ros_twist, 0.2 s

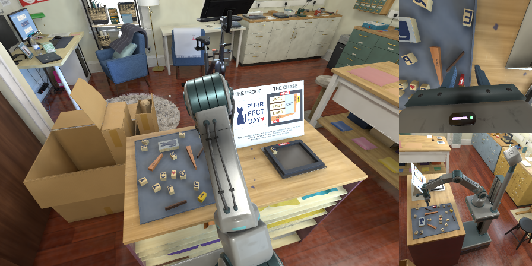R 633 -102 84, -1 0 -100, 12 -99 0, 44. Base. Camera 4 126 720, 72 -21 -67, -29 -96 0

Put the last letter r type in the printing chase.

twist: {linear: {x: 0.214, y: 0.173, z: -0.006}, angular: {x: 0.00, y: 0.01, z: -1.09}}
gripper: {position: 0.044}
cmd_vel: {linear: {x: 0.000, y: 0.000}, angular: {z: 0.00}}
